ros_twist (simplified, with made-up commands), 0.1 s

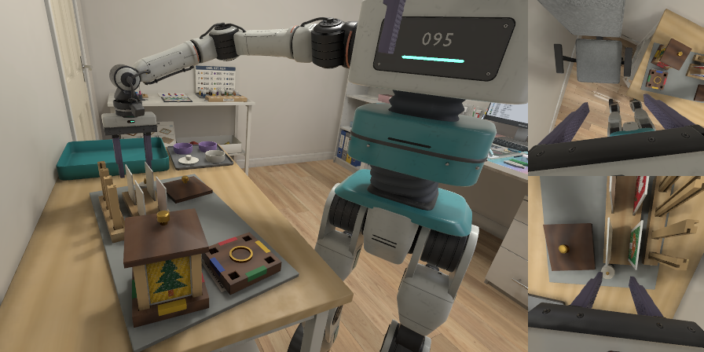R 348 -655 73, 0 -1 -100, 91 -42 0, 62. L 436 60 442, 0 0 -100, 0 -100 0, 128. Base. Camera 785 76 428, -76 -50 -40, -57 82 7

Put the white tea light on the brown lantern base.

right_twist: {linear: {x: -0.028, y: 0.022, z: -0.013}, angular: {x: -0.05, y: -0.01, z: -0.14}}
right_gripper: {position: 0.062}
left_twist: {linear: {x: 0.000, y: 0.000, z: 0.000}, angular: {x: 0.00, y: 0.00, z: 0.00}}
left_gripper: {position: 0.128}
cmd_vel: {linear: {x: 0.000, y: 0.000}, angular: {z: 0.00}}
